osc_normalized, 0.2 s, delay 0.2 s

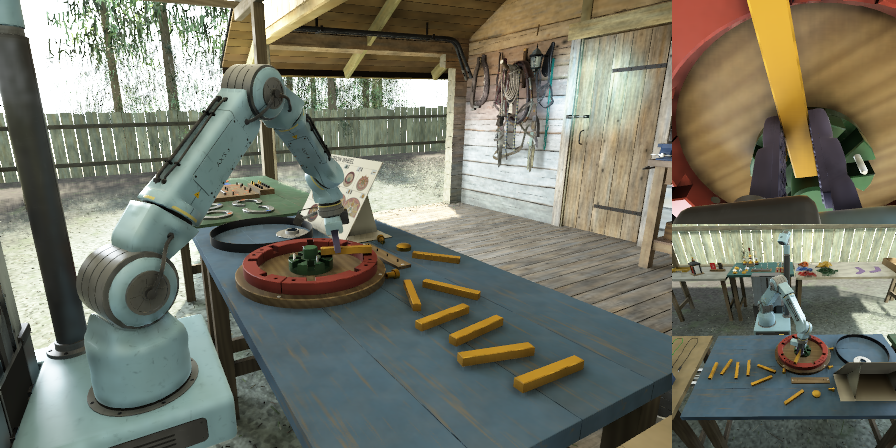R 551 272 77, 13 -6 -99, -38 -92 0, 17. Base. Camera 96 -670 413, 42 87 -25, 90 -44 -3

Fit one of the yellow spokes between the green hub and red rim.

[0.001, 0.000, -0.029, 0.000, 0.000, 0.000, 1.00, 0.000, 0.000, 0.000]
